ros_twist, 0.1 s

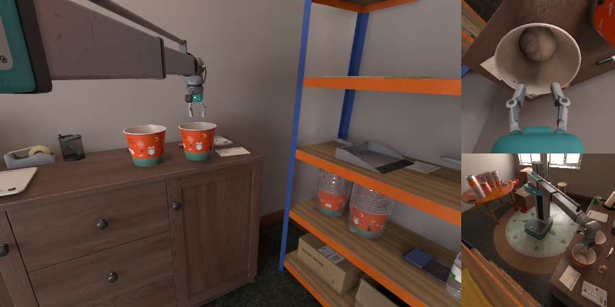R 661 939 190, 12 19 -97, -84 55 0, 40. Camera 309 7 347, 46 83 -32, 88 -48 1

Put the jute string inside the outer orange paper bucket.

twist: {linear: {x: -0.076, y: -0.110, z: 0.040}, angular: {x: 0.60, y: -0.40, z: 0.00}}
gripper: {position: 0.040}
